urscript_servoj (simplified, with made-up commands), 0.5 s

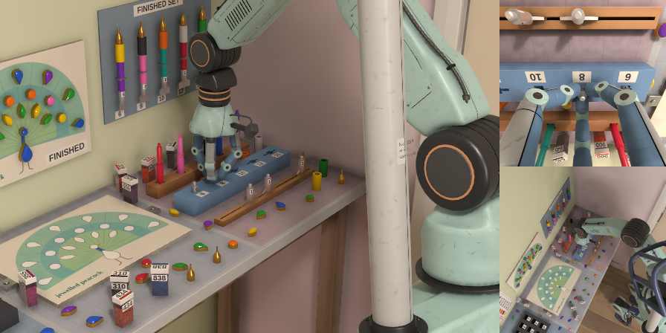R joints -10 30 95 -2 45 -65, 498 93 47, 0 0 -100, 23 97 0, 7, tips 0 -12 146, 10 5 146, -10 5 146. Torso joints 209. Camera -739 886 733, 74 -53 -41, -57 -82 2
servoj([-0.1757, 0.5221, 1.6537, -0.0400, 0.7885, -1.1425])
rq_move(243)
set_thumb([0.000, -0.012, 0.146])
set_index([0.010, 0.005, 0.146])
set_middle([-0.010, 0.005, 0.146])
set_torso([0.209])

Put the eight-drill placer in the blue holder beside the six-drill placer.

servoj([-0.1750, 0.5051, 1.6531, -0.0391, 0.8058, -1.1441])
rq_move(230)
set_thumb([0.000, -0.016, 0.146])
set_index([0.013, 0.008, 0.146])
set_middle([-0.014, 0.007, 0.146])
